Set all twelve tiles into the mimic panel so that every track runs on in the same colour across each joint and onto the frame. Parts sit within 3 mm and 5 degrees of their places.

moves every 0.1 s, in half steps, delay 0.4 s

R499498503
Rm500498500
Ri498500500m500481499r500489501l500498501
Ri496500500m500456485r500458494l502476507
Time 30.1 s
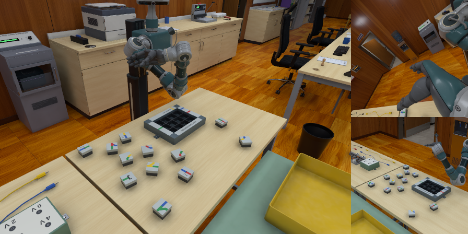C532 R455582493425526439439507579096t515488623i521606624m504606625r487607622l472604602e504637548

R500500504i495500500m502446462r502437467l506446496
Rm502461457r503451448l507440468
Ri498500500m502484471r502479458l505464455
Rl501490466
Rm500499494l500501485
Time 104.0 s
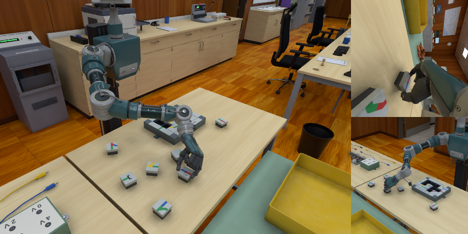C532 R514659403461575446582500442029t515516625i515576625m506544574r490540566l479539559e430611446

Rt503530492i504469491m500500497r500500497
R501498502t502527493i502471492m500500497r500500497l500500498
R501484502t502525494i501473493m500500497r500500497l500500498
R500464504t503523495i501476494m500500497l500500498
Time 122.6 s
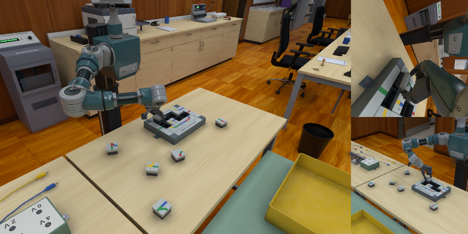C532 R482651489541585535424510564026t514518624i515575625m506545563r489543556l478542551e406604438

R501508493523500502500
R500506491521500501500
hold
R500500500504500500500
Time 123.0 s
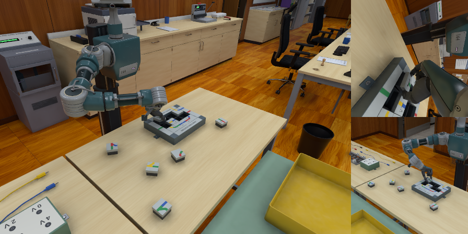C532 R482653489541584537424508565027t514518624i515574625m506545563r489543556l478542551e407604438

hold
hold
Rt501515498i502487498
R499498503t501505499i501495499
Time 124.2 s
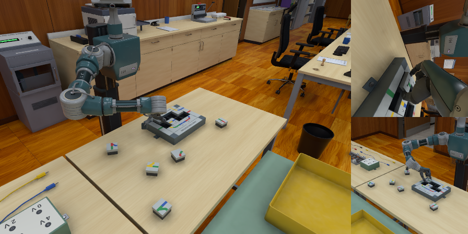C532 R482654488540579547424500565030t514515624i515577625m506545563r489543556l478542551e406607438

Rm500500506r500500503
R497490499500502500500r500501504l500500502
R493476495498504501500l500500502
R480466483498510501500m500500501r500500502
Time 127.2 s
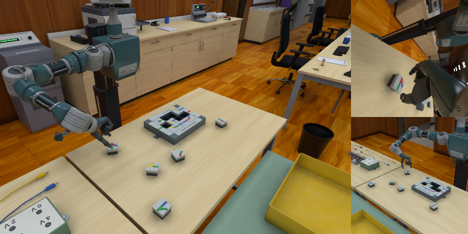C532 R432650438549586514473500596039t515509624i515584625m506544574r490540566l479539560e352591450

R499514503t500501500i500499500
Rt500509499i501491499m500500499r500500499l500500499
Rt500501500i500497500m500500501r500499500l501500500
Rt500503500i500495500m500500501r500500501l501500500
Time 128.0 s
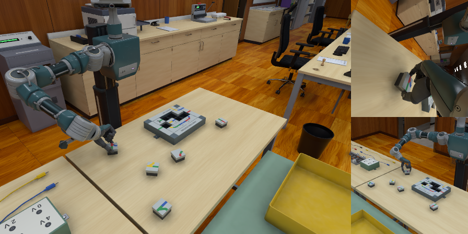C532 R434659438550586513473501596029t515516624i515577625m506544574r490540566l479539560e354593448

R499482503t502530492m500500497r500500497l501500497
R500462504t502527493i504473492m500500497r500500497
R501444506t501524494i503476494m500500497r500500497l501501498
R505434509500502500500t501521495i502479495m500500497r500500497l500500498
R520444521500510500500t501519496i501480496m500500497l500500498
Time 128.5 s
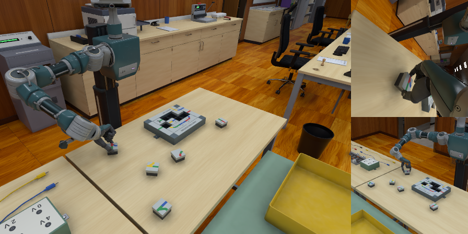C532 R434659438550586513473501596025t515518624i515574625m506544571r490540563l479539557e354592448

R535462534500520500500t501518496i501481496m500500497r500501498l500500498
R553482552500524500500t501517497i502482496m500500497r500501498l500501498
R566492563502524499500t501516497i502483496m500501498
R575498572502524499500i502484497r499501499l500501499
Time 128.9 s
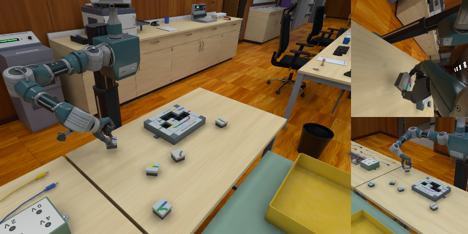C532 R434649439550586512474501597026t515518624i516574625m506544567r490540560l479539554e353591449

R578500575500526500500t501516497l500501499
R580498578500524500500r500502499
R580498578501524497500e534510478
R582498577501524497500e546508476
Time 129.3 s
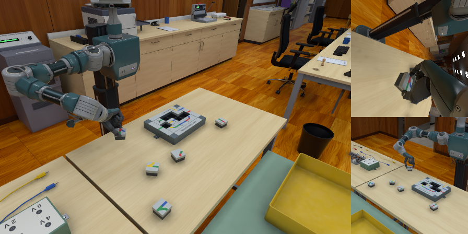C532 R444644448551586505489501599026t515518624i515574625m506544563r490541557l479540552e352590449

R582498577499526498500e557514475
R580498578500524500500e565518474
R580498578502524499500e577518474
R582498577501524497500
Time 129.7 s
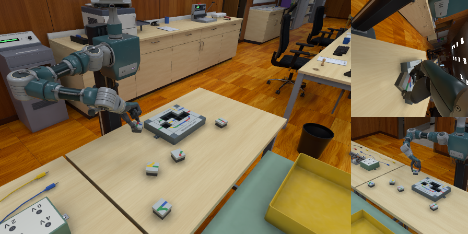C532 R460644462551586496506501600027t515518624i515575625m506545563r490542556l478541551e359593446

R583500579499524498500
R583498579499524498500
R581500580500524500500
R578500575500526500500
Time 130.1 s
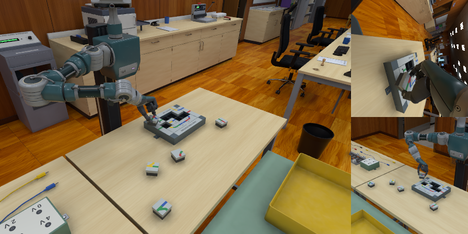C532 R477644477549586487524501597027t515518624i514575625m506545563r490543556l478541551e373596440

R574502570499526498500
R568504564499524498500
R559506558499524498500
R548506545499524498500
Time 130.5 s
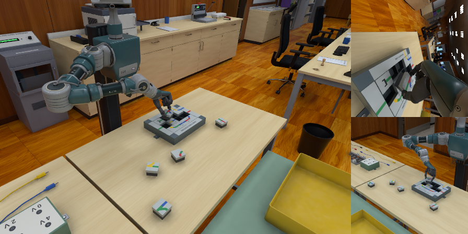C532 R494644491546586479540501592027t515518624i514575625m506545563r490543556l478541551e396600437

R536508536499520498500
R523508524500514500500
R513506516500508500500
hold
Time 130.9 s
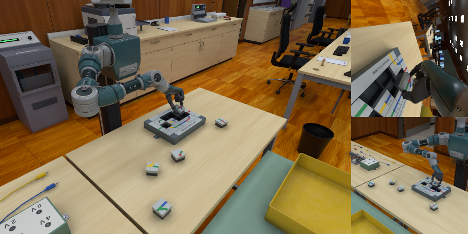C532 R508645504542586471556501583027t515518624i514575625m506545563r490543556l478541551e418605440

R502500504
hold
Rt500517497i503483497l500501500
hold
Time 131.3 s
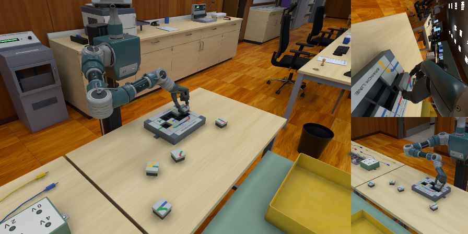C532 R514646509539586467565500576027t515518624i514575625m506545563r490543556l478541551e428609444

hold
R507508501497500515500
R514518497495500530500
R514524497494500528500e540476513
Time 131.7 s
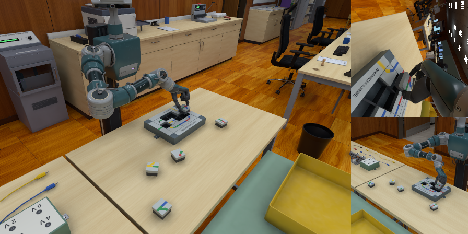C532 R514647509539586467565500576026t515518624i515575626m506545563r490543556l478542551e428609444

R506526499497500517500e520490508
R503518501
R506510504501500497500
R502506504500500487500t503517497i501482496
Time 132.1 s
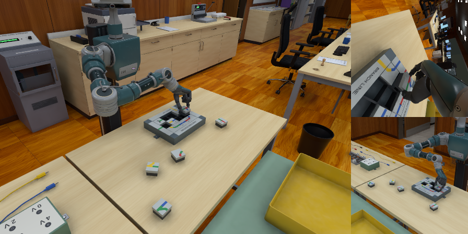C532 R515649508528589465564510576026t514518624i516575626m506545563r490543556l478542551e433607445

R495506503501500479500
R489508501502500477500i501485497
R487508502501500479500
R490506503500500487500
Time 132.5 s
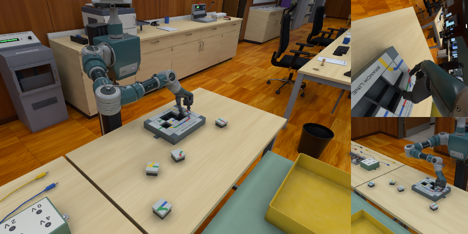C532 R516653508525590464564513576027t514517624i516574626m506545563r490543556l478542551e435606447

hold
Rt500516497
hold
Rt500512498i501489498
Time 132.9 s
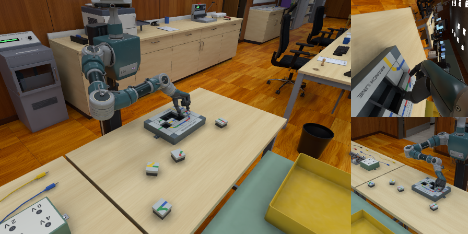C532 R515654508538586465565503576027t516517624i515574626m506545563r490543556l478542551e429611445

R501500502t500504500i500496500
R501498502t501500500i500501500
Rt500499500i500501500
Rt500498500i500502500
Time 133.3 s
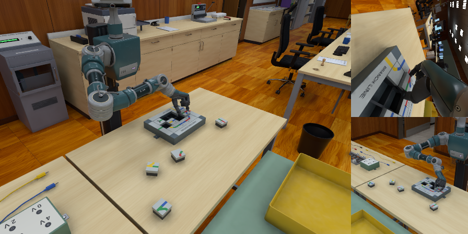C532 R515654508539585465565502576027t515517624i515574626m506545563r490543556l478542551e428612445

Rt500498500i500502500
Rt500495500i500506500m500500502r500499501l500499501
Rt500494500i501508500m500499506r500497503
Rt500496500m500500506r500498506l501498505
